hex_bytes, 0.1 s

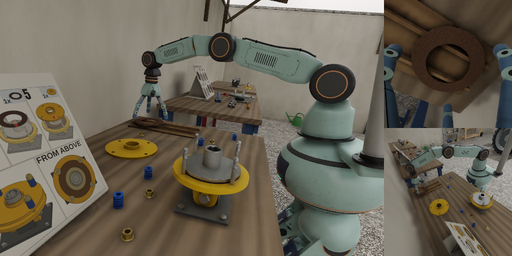R -175 266 1073, 0 100 0, -97 0 25, 142, tips 0 -82 146, 71 41 147, -71 41 147. Base. Camera 1145, 3 28 96, 99 -11 0

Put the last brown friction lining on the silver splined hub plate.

801805874800800800003800800800800800800800800800800800800
